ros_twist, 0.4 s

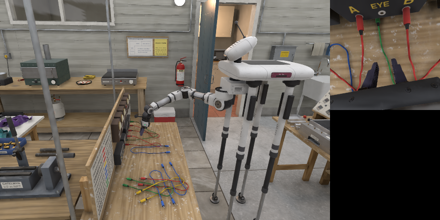R 860 -145 62, 31 4 -95, 9 -100 -2, 32. Base. Camera 806 1383 889, -9 -92 -37, -100 9 1

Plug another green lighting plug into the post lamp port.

twist: {linear: {x: 0.051, y: 0.000, z: -0.090}, angular: {x: -0.02, y: 0.00, z: 0.57}}
gripper: {position: 0.017}
cmd_vel: {linear: {x: 0.000, y: 0.000}, angular: {z: 0.000}}
